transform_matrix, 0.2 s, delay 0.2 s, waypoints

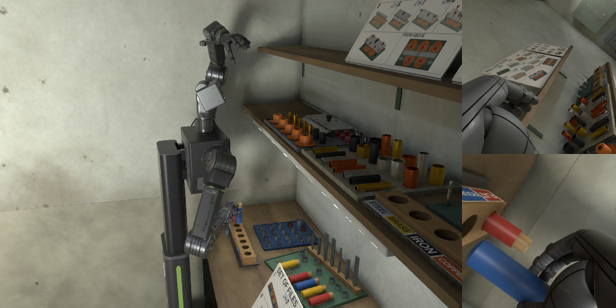R 221 113 941, 91 37 -20, -38 93 0, 24, tips 14 20 104, 20 57 105, 6 56 105, -8 36 47, -18 35 43. L 179 -82 1701, 30 -53 -80, -18 79 -59, 81, tips 13 10 103, 18 -89 104, 3 -90 105, -11 -90 102, -24 -88 86. Base. Camera -227 -1563 1816, 23 92 -32, 97 -25 -2
right matrix: -0.185 -0.377 0.907 0.221 -0.078 0.926 0.369 0.113 -0.980 -0.003 -0.201 0.941; gripper: 0.024; thumb: 0.014 0.020 0.104; index: 0.020 0.057 0.105; middle: 0.006 0.056 0.105; ring: -0.008 0.036 0.047; little: -0.018 0.035 0.043
left matrix: -0.937 -0.184 0.296 0.179 -0.321 0.786 -0.528 -0.082 -0.136 -0.590 -0.796 1.701; gripper: 0.081; thumb: 0.013 0.010 0.103; index: 0.018 -0.089 0.104; middle: 0.003 -0.090 0.105; ring: -0.011 -0.090 0.102; little: -0.024 -0.088 0.086
base: 0.000 0.000 0.000

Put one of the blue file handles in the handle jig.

right matrix: -0.090 -0.384 0.919 0.211 -0.045 0.923 0.382 0.130 -0.995 -0.007 -0.100 0.927; gripper: 0.009; thumb: 0.015 0.038 0.099; index: 0.019 0.046 0.103; middle: 0.005 0.048 0.102; ring: -0.008 0.035 0.048
left matrix: -0.937 -0.186 0.295 0.179 -0.321 0.790 -0.522 -0.082 -0.136 -0.584 -0.800 1.701
